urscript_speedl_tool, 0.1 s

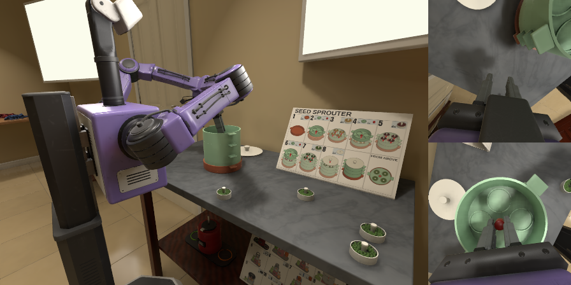R 25 216 949, 25 97 -6, -24 0 -97, 21. L -85 224 1112, 0 100 0, -34 0 -94, 32. Base. Camera 396, -1 28 96, 100 4 0

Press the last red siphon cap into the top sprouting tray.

speedl(in_tool([-0.006, 0.001, 0.026, 0.00, 0.00, 0.00]), a=5) # right
rq_move(255) # right
speedl(in_tool([0.000, 0.000, 0.000, 0.00, 0.00, 0.00]), a=5) # left
rq_move(168) # left
set_base([0.000, 0.000, 0.00])
